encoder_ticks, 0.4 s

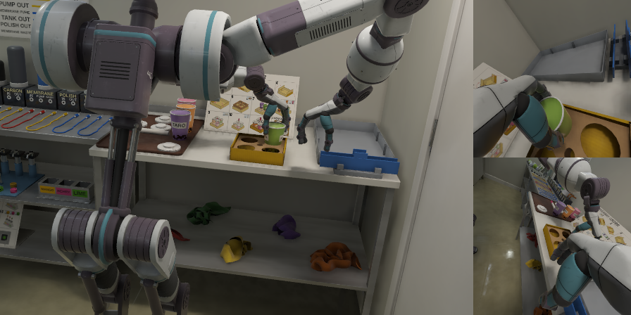R joints 27 118 -42 117 -18 30 87, 447 -517 942, -1 0 -100, 58 81 0, 82, tips 21 7 153, 30 109 155, 6 109 155. L joints 97 -2 -86 80 48 -62 42, 692 -367 904, 0 0 -100, -71 71 0, 76, tips 22 -12 153, 30 -107 155, 6 -108 155. Torso joints 467. Base. Camera -1121 -403 1452, 93 10 -35, 13 -99 6
2353,3391,1568,3382,1842,2386,3039,82,21,7,153,30,109,155,6,109,155,3149,2026,1071,2956,2593,1340,2521,76,22,-12,153,30,-107,155,6,-108,155,467,0,0,2048

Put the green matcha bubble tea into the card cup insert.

2353,3391,1568,3382,1842,2386,3039,82,21,6,153,30,109,155,6,109,155,3148,2026,1072,2955,2592,1341,2520,72,22,-11,153,30,-108,155,6,-109,155,467,0,0,2048
